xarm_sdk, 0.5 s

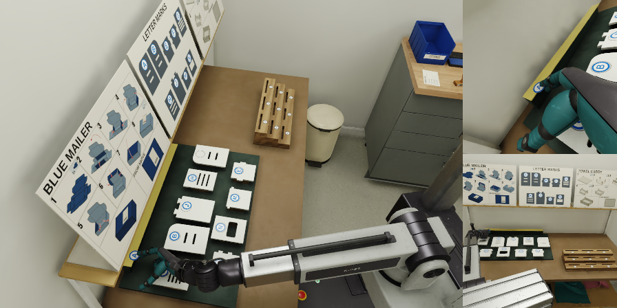R 832 -133 73, 90 10 -42, 4 -99 -15, 93, tips 15 -10 122, 24 104 119, 6 105 123, -8 32 78, -18 32 70. Base. Camera 676 371 1139, -14 -65 -75, -98 19 3
arm.set_servo_cartesian([832.2, -132.6, 73.4, -160.9, -63.7, -14.8])
arm.set_gripper_position(850)
arm.move_thumb(14.6, -10.3, 122.4)
arm.move_index(24.2, 103.6, 119.1)
arm.move_middle(5.8, 105.1, 123.1)
arm.move_ring(-8.4, 31.6, 78.5)
arm.move_little(-18.1, 32.1, 70.5)
base.move(0.0, 0.0, 0.0)

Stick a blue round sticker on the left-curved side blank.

arm.set_servo_cartesian([830.8, -131.9, 90.0, -159.4, -66.3, -16.2])
arm.move_thumb(15.3, -10.0, 122.5)
arm.move_index(24.2, 103.8, 119.4)
arm.move_middle(6.1, 105.2, 123.2)
arm.move_ring(-9.2, 31.3, 77.4)
arm.move_little(-17.9, 32.3, 71.0)
base.move(0.1, 0.0, 0.0)
